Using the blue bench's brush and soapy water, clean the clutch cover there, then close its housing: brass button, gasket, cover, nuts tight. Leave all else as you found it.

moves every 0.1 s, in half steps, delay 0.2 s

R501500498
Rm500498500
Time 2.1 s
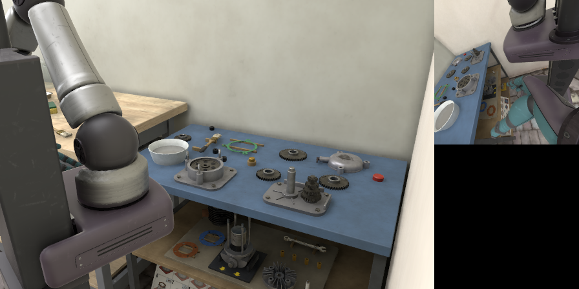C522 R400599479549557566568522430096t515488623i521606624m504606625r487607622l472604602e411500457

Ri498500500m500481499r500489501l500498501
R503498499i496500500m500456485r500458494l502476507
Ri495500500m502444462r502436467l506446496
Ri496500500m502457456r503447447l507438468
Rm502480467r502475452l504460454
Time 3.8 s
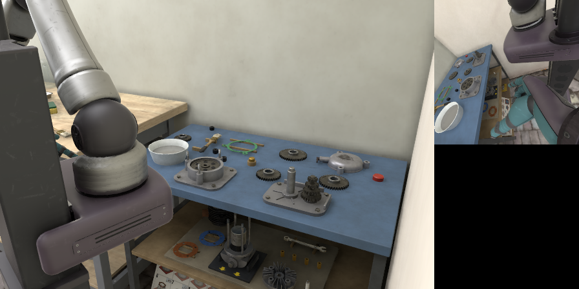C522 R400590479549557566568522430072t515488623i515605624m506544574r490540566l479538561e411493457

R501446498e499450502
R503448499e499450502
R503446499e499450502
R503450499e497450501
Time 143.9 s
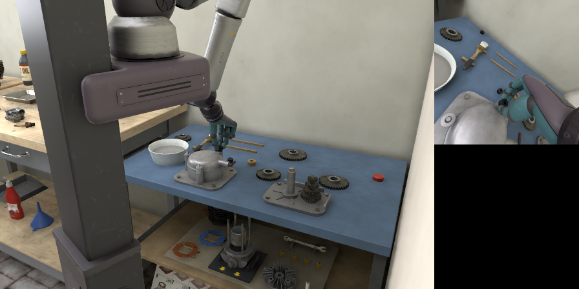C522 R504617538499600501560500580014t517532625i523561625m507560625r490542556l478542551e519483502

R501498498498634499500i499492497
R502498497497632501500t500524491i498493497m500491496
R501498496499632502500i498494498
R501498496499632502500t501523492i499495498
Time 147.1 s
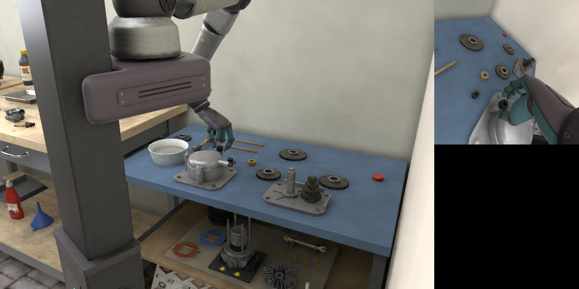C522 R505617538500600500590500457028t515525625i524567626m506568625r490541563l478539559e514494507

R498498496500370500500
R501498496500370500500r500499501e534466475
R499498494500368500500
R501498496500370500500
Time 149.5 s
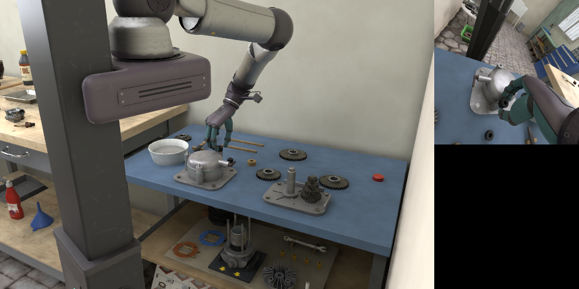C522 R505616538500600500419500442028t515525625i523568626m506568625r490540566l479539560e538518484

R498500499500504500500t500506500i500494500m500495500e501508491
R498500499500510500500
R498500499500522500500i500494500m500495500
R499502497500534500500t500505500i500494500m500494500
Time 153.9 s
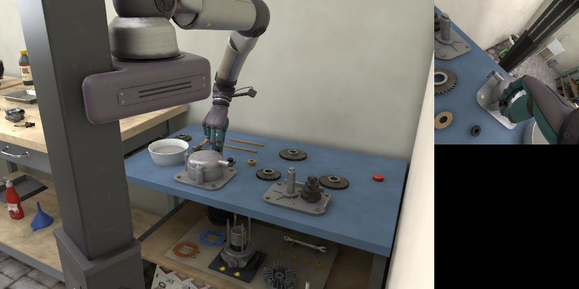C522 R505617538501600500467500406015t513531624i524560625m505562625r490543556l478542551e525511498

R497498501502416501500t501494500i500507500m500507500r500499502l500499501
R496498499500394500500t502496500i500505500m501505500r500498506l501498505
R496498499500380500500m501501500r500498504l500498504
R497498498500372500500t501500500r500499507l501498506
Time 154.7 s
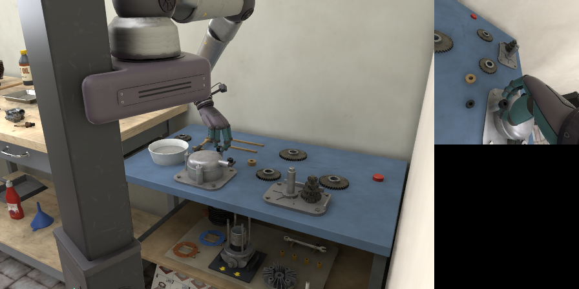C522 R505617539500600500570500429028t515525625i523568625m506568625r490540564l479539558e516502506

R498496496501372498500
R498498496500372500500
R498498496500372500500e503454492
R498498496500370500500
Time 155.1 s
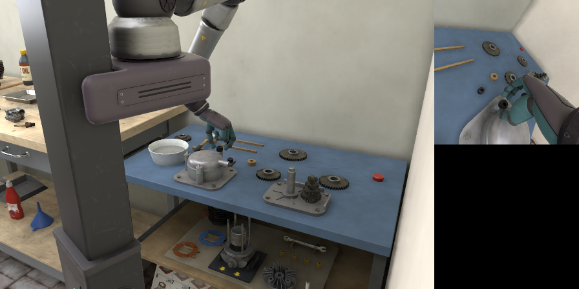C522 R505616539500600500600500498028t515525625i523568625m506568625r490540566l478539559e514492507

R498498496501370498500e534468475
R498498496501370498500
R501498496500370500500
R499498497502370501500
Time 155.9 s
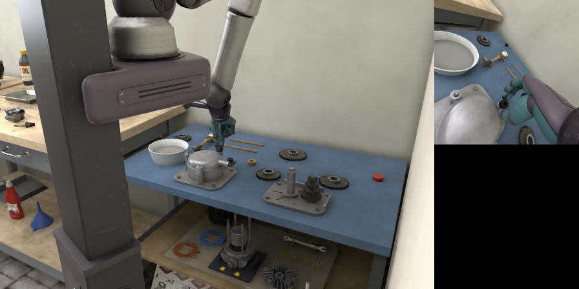C522 R503617538500600499504501600028t515525625i523568625m506568625r490540566l478539559e527481496

R513498502503388499500e614656317
R521496505504390498500e571670345
R518494505503384499500
R511494502502376501500
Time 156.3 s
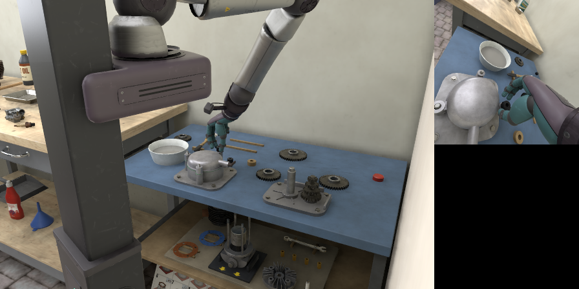C522 R502617537500600498444501583028t515525625i523568625m506568625r490540566l478539559e549496470

R503496499501372503500
R498498499499370502500
R497498501499370502500
R497498501497380501500e435512603
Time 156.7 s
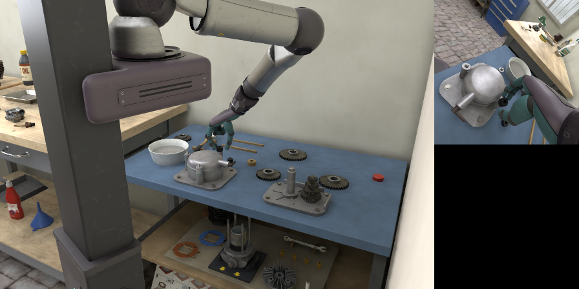C522 R505617538501600501401501517028t515525625i523568625m506568625r490540566l478539559e550517462

R497496501497398501500
R497496501497428501500
hold
R499498497500484500500
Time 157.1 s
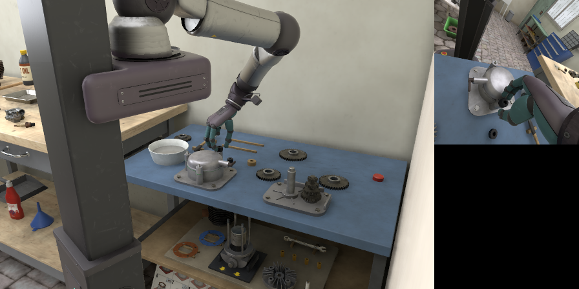C522 R505617538500600500413500451028t515525625i523568625m506568625r490540566l478539559e541520479

hold
hold
hold
R499500497500504500500t500506500i500495500m500495500
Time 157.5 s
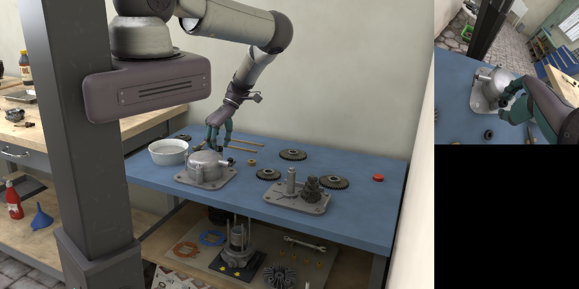C522 R505616538500600500419500441028t515525625i523568625m506568625r490540566l478539559e538519483

R499502497500510500500
R501502496500522500500t500506500i500495500m500495500
R501502496500536500500t500505500i500495500m500494500
R502500497500560500500t500501500i500499500m500499500
R502500497500584500500t502516494i499493497m500492496r500500499l501500499e546504428
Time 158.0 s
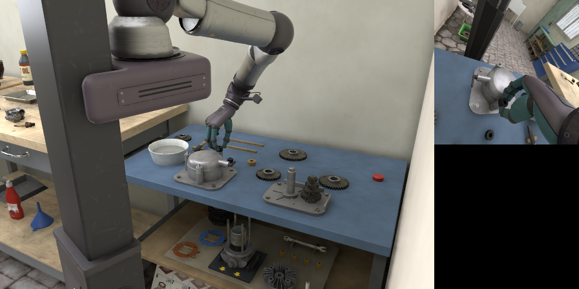C522 R505617538500600500417500444019t515530625i524564625m506564626r490540566l478539559e538520482

R502500497501606498500t504530486i498486494m499486492r500500497l501501497
R499500497502620501500t505535483i497483493m499482491
R499498497502626501500t505535482i497482493m499481490r500500497
R499496497502628501500t505536481i496481492m499480490r500500497l501500498e541456424
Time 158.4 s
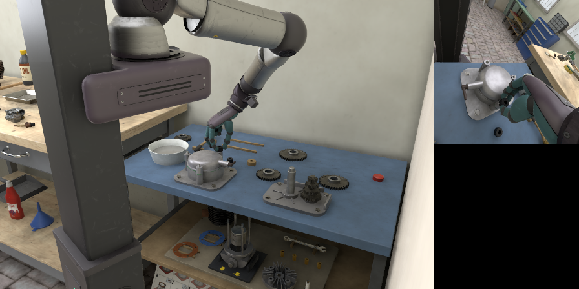C522 R505617538500600500401500485014t515534624i524562625m506563625r490540565l479539558e545520472

R498496499502622501500t504534483i497482493m499481491l500500498
R497498501502614501500r500500497l500500498
R494498501502606501500t504534482i497481492r500501497l500500498
R493498500502604501500t504533483i496482493l500501498e412338665
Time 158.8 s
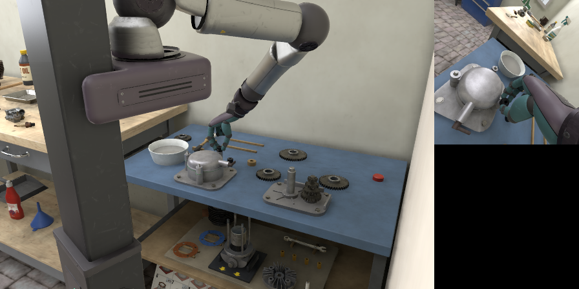C522 R505617537501600499417501556012t516535623i523562625m503561625r490540561l479540555e553513459

R496496502502604501500t504532484i497483493m502484492r500501497l500501498
R498496503503612499500
R501496503501618498500t504531485i498484494m502485493r500501498l500501498
R501496503499624497500i497486495
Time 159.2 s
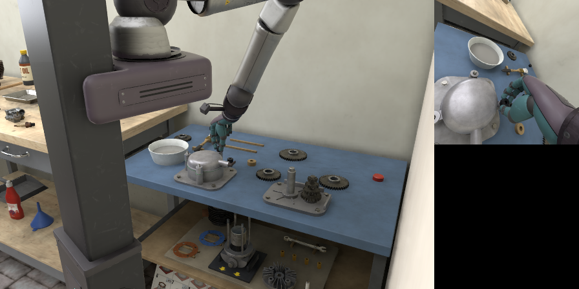C522 R504618537499600499466500594012t515534623i523561625m503561624r490541558l478541553e543488480

R501496503499628497500t503530486m501486493r500501499
R502496501499630497500t503529487r500501499e401504571
R502496501499630497500i497487495
R502496501498630499500t503528488m501487494e444522537
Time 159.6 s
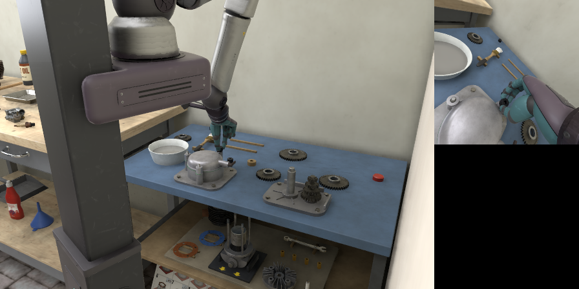C522 R504617538499600500536500593012t515534624i524560625m504561625r490542556l478542551e523482500

R503498499498630499500m501488494
R503498499500630500500t503528488i497488495
R501498498499630502500
R501498498499632502500t503528489i498489496m500490495
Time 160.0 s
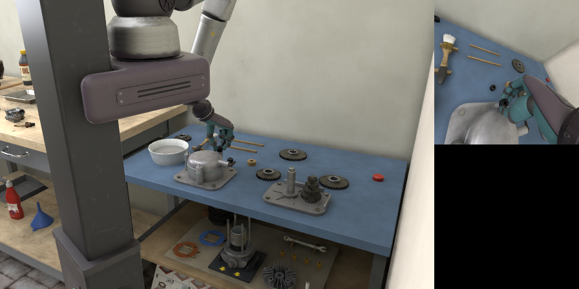C522 R504617538500600501590500543013t514532624i524560625m505561625r490543556l478542551e512485507

R501498498499632502500
R501498498499632502500
R501498498499630502500i498490496
R499498497499630502500
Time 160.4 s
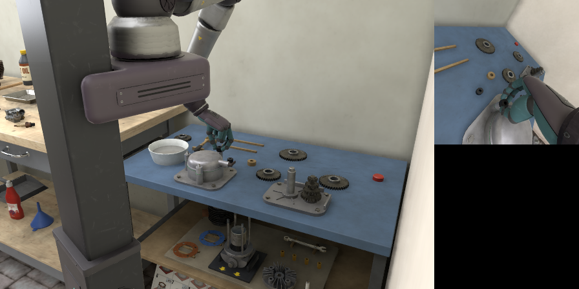C522 R504617538501600501595500468013t513532624i524559624m506561625r490543556l478542551e511493508

R501498496501630503500t507528489i497491497
R501498496501632503500
R501498496501630503500
R501498498501614503500
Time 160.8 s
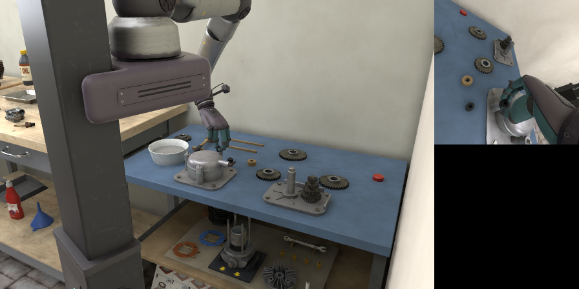C522 R504617539501600500555500416013t512532624i524559624m506561625r490543556l478542551e515503506

R501498498501592503500
R499498497502558501500
R499498497502530501500
hold
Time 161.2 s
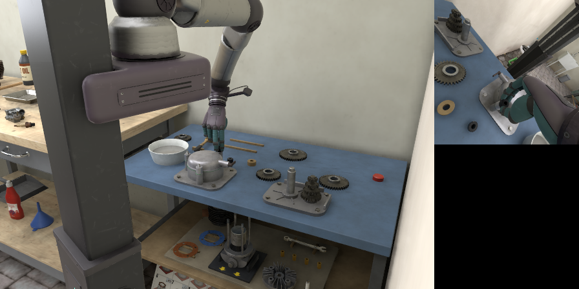C522 R505617538501600500480500402014t513532624i523560625m506561625r490543556l478542551e522509501

hold
Rt508527489i498490496
hold
Rt504516495i499494498m500493497
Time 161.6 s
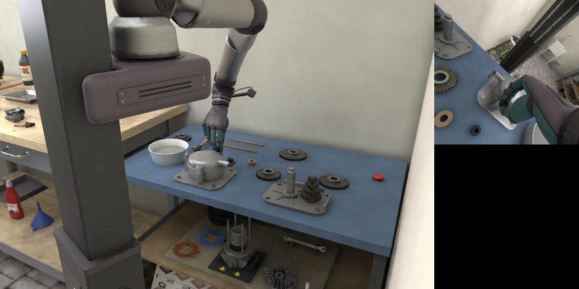C522 R505617538501600500468500405014t512532624i523560625m506562625r490543556l478542551e524510500

R499498497501496503500t499502500i500499500m500499500
R501498498502486501500t499498500i500502500m500502500
R500498500502474501500t499497500i500504500m500504500
R498498499502456501500t501495499i500507500m500507500r500499502l500499501
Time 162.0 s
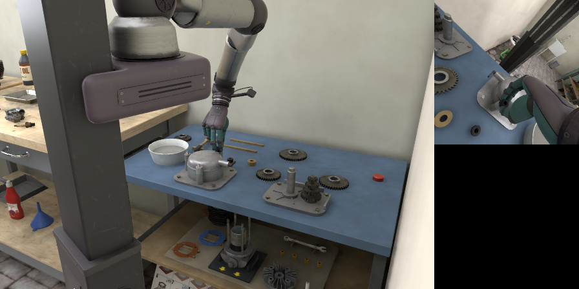C522 R505617538501600500468500405014t514532624i523560625m506562625r490543556l478542551e524510500

R497498501502432501500t502495499m500506500r500499504l500499504
R496498499500408500500t502497500m500503500r500498508l501498506
R496498499500388500500r500499506l500500504
R497496498500378500500m500499500l500500502
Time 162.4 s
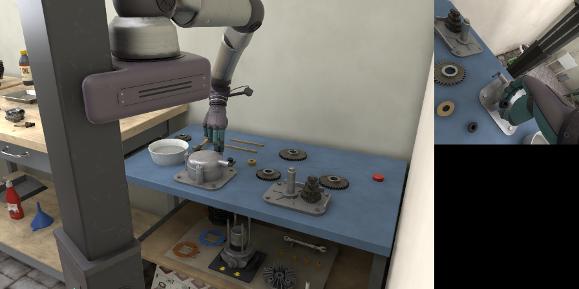C522 R505617538500600500491500400026t513526624i523566625m506568625r490542557l478541552e521508502

R498494499500372500500t501501500i501500500r500500502l500500502
R499496497500372500500r500500502
R499496497501370498500
R498496496501372498500r500500502l500500502
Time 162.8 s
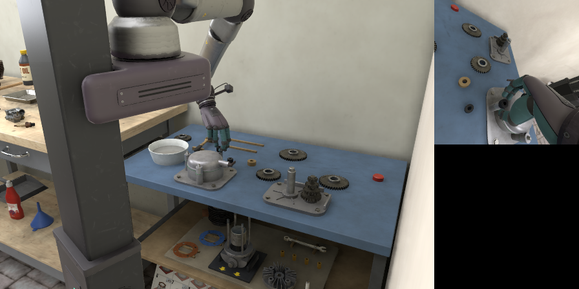C522 R504617539500600500556501417028t514525624i523567625m506568625r490541563l478540556e515501506

R498496496501372498500
R498496496498372499500
R499498497498372499500l501499501
R498498496500372500500
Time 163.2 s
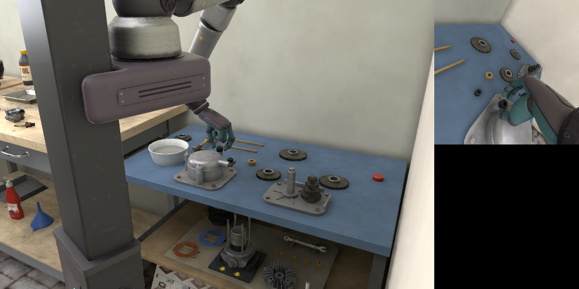C522 R504617539500600501596500471027t515526624i524567625m506568625r490540566l478540558e512491508

R498498496500372500500e525466481
R498498496502372501500
R499498497502370501500
R501498496502372501500
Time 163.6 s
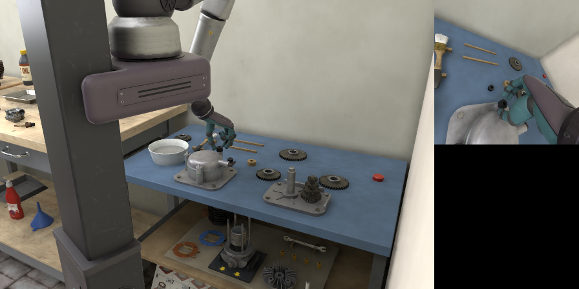C522 R504617538500600499585500553027t515526624i524567625m506568625r490540566l479539560e512483507

R499498497502374501500
R501498496502376501500e618516404
R501500496502376501500e648548363
R504498498502378501500
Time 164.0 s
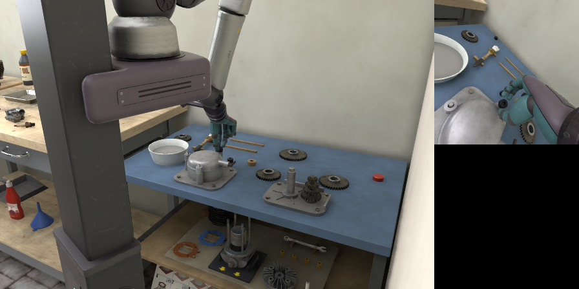C522 R504616538500600499533501594027t515526624i524567625m506568625r490540566l479539560e523480499

R512498501503380499500
R517496504504384498500e599658328
R521494505506382499500e550654384
R515492506503378502500e506622456
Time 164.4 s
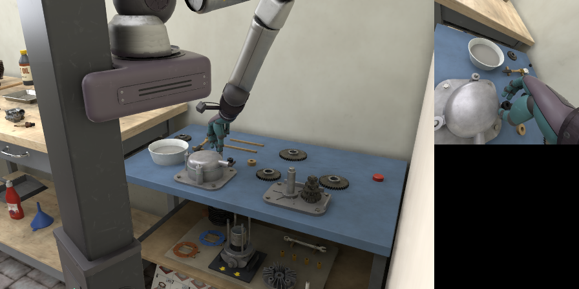C522 R502617537500600498452502588027t515526624i524567625m506568625r490540566l479539560e546492475

R505494503502372504500
R502498501499372502500
R498498499499370502500
R497498501497374501500
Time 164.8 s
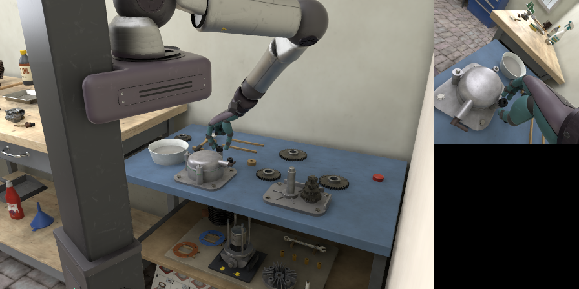C522 R505617538501600500406501535027t515526624i524567625m506568625r490540566l479539560e551514462

R497498501497390501500
R497496501497412501500e444506576
R500496500500446500500
R499498497500474500500
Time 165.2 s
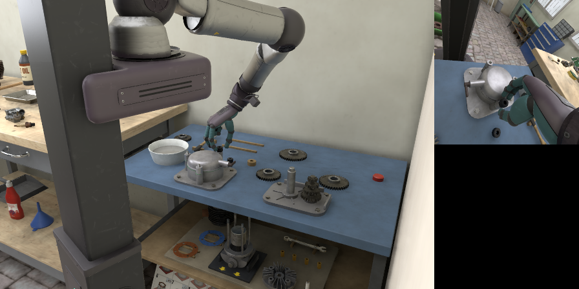C522 R505617538500600501405500470027t515526624i524567625m506568625r490540566l479539560e542517479

hold
R499500497
hold
hold
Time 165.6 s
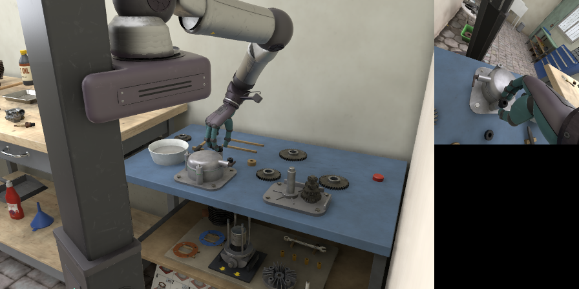C522 R505616538500600500419500441027t515526624i524567625m506568625r490540566l479539560e538518484

R499500497500504500500t500510500i500496500m500490500
R499502497500510500500
R499502497500520500500t500504500i500495500m500495500
R501502498500534500500t500498500i500495500m500501499
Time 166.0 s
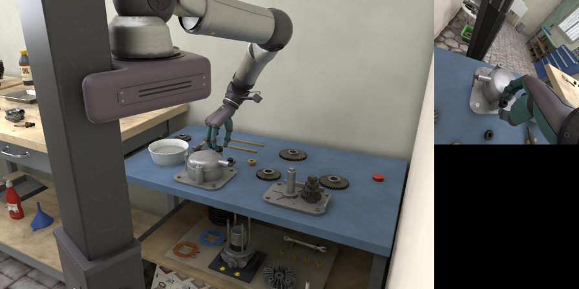C522 R505617538500600500419500442025t515527624i524567625m506566625r490540566l479539560e537518484

R502502497500558500500i500495500
R502502497500584500500t501508498i499498499m500494498
R502500497503608499500t503524492i498490496m499486495r500500497l500500498e559496405
R501498498503622499500t505537483i496483493m499480491
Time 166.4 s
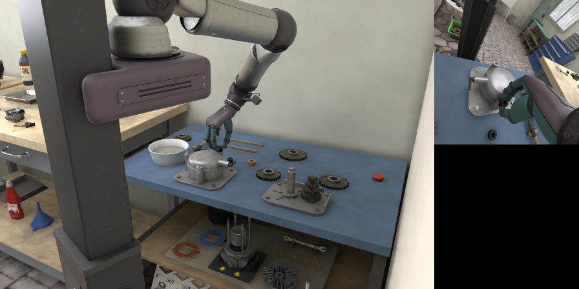C522 R505617538500600500410500457018t515530624i525562626m506564625r490540566l479539560e540518480

R501498498502630501500t505539479i496480491m499478489l501500497
R501498498502632501500t504538480r500500497l501501497
R500496500502628501500t503537481
R497496501502622501500t501535482i498479491m505485492r500500497l500500498
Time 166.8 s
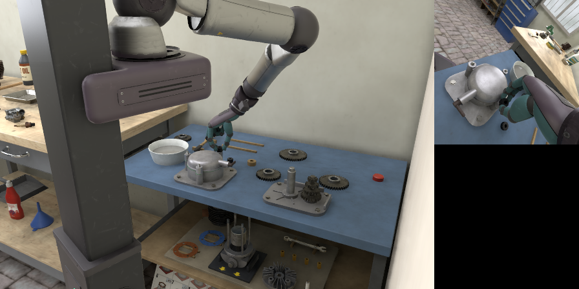C522 R505618538501600499403501523013t517534624i523561625m505562625r490540564l479539558e550516465

R493496500502620501500t499533483m505488493r500500497l500500498
R493496500503620502500t498532484i498480492m504488494l500500498e403356661
R492496497502622501500t497530486i496485494m501488494r500500497l500501498
R496496499500628500500t499528488i496487495m501488495l500501498e377440639
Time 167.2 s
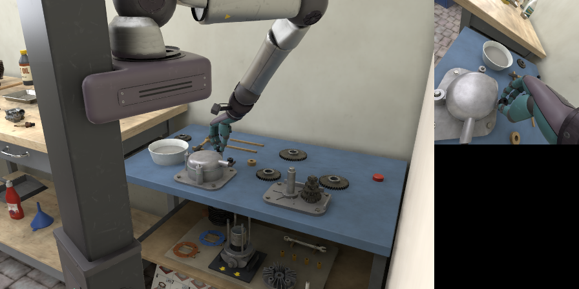C522 R505618538500600499444501583011t519534624i525562625m504558624r491540560l479539555e550498468

R499496502499630497500t502525490i496489496m501488495r499501498l500501498
R502498501499632497500t504524490i497490496
R503498499499622497500t505523491m501488494l500501499
R503498499498602499500t505522492i498491497m501489495r500501499
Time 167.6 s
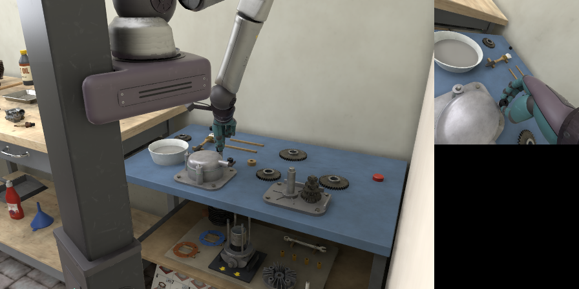C522 R504617538499600501514500599012t511533624i524560624m505561625r490540558l479541552e531484493

R501498498498572499500t505523491
R499498497498540499500t505525490i498490496m500489495r500502499
R498498499
hold
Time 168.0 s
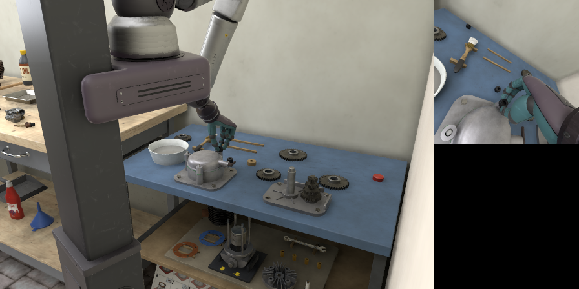C522 R504617538500600501570500572013t512532624i524560625m506560625r490542556l478542551e519485503

Rt504526490i497488496m499488495
Rt505527489m499488494
R500498500500502500500t506532486i497486495m499485493
R500498500500510500500t506536482i497483493m499483491e507506497
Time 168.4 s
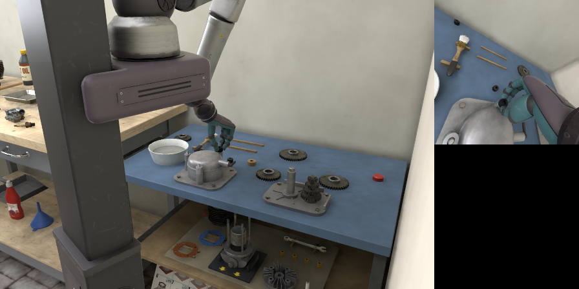C522 R504617538501600500575499566013t513533624i524561625m507560625r490543556l478542551e518485504

R500498500499522502500t506537482e499508502
R500498500499532502500i496483493
R500500500500536500500t507536482i495484493
R498500499502538501500
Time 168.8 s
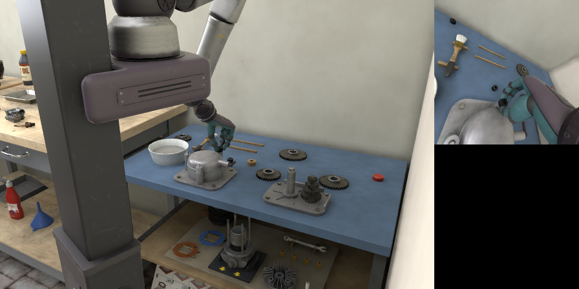C522 R504617538501600500577499563013t513533624i525560625m507560625r490543556l478542551e518486504

R497500501502538501500t508535483i496485494
R499500502501538503500
R499500502499538502500
R499502502499538502500
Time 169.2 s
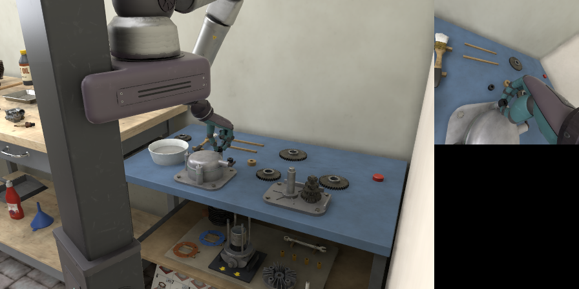C522 R504618538501600500590499543013t513532624i524560625m508560625r490543556l478542551e516488505

R499502502500538500500t507534484i497485494m498484492
R499502502502538501500
R499502502502538501500
R501502503501532503500
